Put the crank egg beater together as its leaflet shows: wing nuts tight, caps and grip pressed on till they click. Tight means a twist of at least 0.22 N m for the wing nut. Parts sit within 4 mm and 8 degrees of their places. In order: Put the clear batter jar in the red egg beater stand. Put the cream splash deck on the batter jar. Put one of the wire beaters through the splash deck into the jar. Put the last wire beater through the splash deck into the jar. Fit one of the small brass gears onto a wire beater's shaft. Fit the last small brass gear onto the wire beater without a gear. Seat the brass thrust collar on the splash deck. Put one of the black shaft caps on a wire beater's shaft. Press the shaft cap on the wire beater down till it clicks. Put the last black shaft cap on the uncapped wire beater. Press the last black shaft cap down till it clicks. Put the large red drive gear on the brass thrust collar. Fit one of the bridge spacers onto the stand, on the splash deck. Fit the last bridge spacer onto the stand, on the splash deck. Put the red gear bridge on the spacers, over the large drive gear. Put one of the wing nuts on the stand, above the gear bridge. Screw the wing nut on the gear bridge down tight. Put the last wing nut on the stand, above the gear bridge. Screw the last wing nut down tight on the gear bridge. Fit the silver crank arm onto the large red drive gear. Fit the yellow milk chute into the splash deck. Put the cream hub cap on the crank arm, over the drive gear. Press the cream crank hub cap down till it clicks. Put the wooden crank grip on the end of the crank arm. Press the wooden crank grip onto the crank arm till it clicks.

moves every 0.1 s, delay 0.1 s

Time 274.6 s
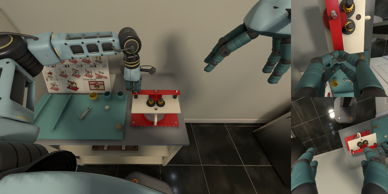C552 R555541305500600500405500530111t519434631i519566631m481566631r481434631e594497240 L487598342501600500490500400000t519504631i519493631m481495631r481506631e416540313

L500489498499420500500t500489495i500518491m500516492r500482491e502490499
L500492498499418500500e502492499
L500496498499417500500i500518491e502492499
L500498499500417500500e501494499
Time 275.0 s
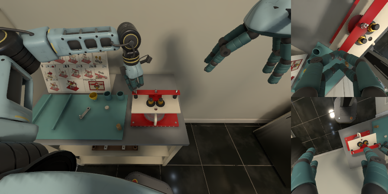C551 R554541305500600500405500530111t519434631i519566631m481566631r481434631e594497240 L487594342501600500565499424000t519504631i519493631m481494631r481505631e416537313

L500499499500417501500t500493496i500514494m500512494r500488494
L500499499499417501500t500498499i500506498m500504498r500496498
L500499499499417500500i500505498m500503498
L500499499499417500500t500498499e502494499
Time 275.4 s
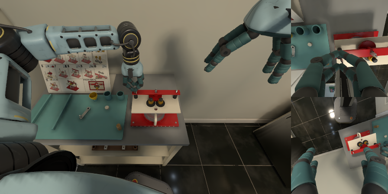C552 R554541305500600500405500530111t519434631i519566631m481566631r481434631e594497240 L487594342501600500600499502000t519505631i519493632m481494631r481506631e416535312

L500501499499417500500i500505497
L500503498499416501500
L500506499499416501500
L501509499499425501500r500496498e504496501
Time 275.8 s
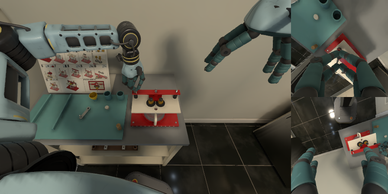C552 R555540305500600500405500530111t519434631i519566631m481566631r481434631e593497240 L487594342501600500561500580000t519505631i519493631m481493631r481506631e416533312

L501511499500466500500t500498499i500505498
L500511499501514500500
L500508498501549500500
L500504499501566500500
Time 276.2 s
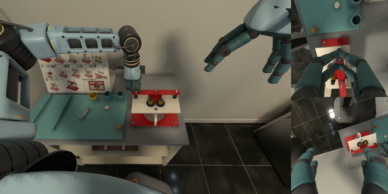C552 R554540305500600500405500530111t519434631i519566631m481566631r481434631e593497240 L487598342501600500515500599000t519505631i519493631m481493631r481506631e417533312

L500502499501571500500t499496498i500508497m500506498r500493497e500504501
L500501499501573500500t499492496i500514493m500512494r500487493
L499501499501573500500t500490494i500517491m500515492r500484491
L499501499501573500500t500490495m500515492
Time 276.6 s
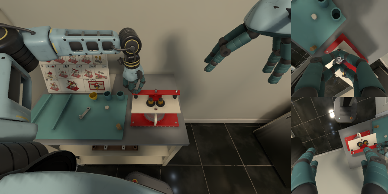C551 R555540305500600500405500530111t519434631i519566631m481566631r481434631e593497240 L487599342501600500570500571000t519505631i519493631m481494630r481506631e416535313

L499500499501573500500i500517492m500515493r500484492
L500500499500573499500t500490496m500515493e500504501
L500500499500573499500
L499500500500573499500t500489496i500517492m500516493r500483492
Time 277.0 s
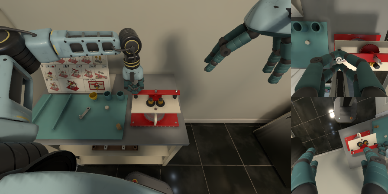C551 R555540305500600500405500530111t519434631i519566631m481566631r481434631e593497240 L487599342501600500600499491000t519505630i519494631m481495630r481506631e416537313

L499500500501573500500t500489495
L500500500501573500500i500518491
L500501500501573500500e501503501
L500501500501573499500r500482491
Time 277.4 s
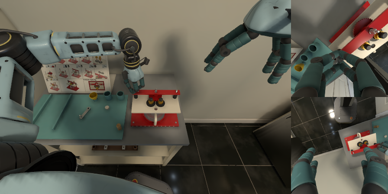C551 R555541305500600500405500530111t519434631i519566631m481566631r481434631e594497240 L487599342501600500564499423000t519504631i519493631m481496630r481506631e416539313

L500501499500573499500
L500500499500569499500
L500500499500551500500
Lt500491496i500515493m500512494r500484493
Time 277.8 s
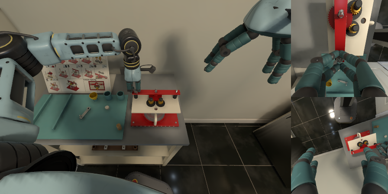C551 R555541305500600500405500530111t519434631i519566631m481566631r481434631e594497240 L487599342501600500491500400000t519504631i519493631m481496631r481506631e416540313

Lt500489495i500518491m500515492r500482491
L500500499500505500500t500491495i500516492m500513493r500484492
Lt500494497i500511495m500508496r500489495
Lt500495498i500509496m500506497r500491496
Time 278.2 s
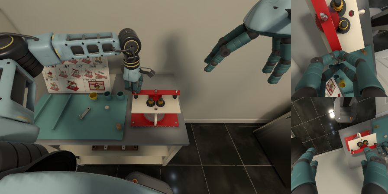C551 R555541305500600500405500530111t519434631i519566631m481566631r481434631e594497240 L487599342501600500466500406000t519504631i519493631m481495631r481506632e416540313

hold
L500499499500496500500t500493497i500512494m500509495r500488494
L500495499500475500500t500492497i500514494m500511495r500487494e502495500
L500491499500451500500t500493497i500512495m500510496r500488495e502491499
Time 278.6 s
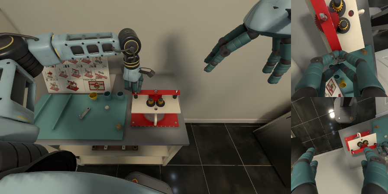C551 R555541305500600500405500530111t519434631i519566631m481566631r481434631e594497240 L487599342501600499466500406000t519505631i519493631m481495631r481506632e416540313

L500488499500432500500t500494498i500510496m500508497r500490496
L501487498500422500500t500494497i500511495m500509496r500490495
L500489499499419500500t500493497m500510495r500489495
L500492498499417500500i500512494r500489494e502492499
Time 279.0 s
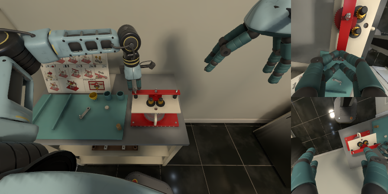C552 R555540305500600500405500530111t519434631i519566631m481566631r481434631e593497240 L487596342501600500526500403000t519505631i519493632m481494631r481506632e416538313

L500495499499417500500t500491496i500514493m500513494r500487493e502492499
L500497499499417501500t500491495i500516492m500514493r500485492e502491499
L500499499499417501500t500495498i500509497m500507497r500492497
L500499499499417500500t500498499i500505498m500504498r500496498
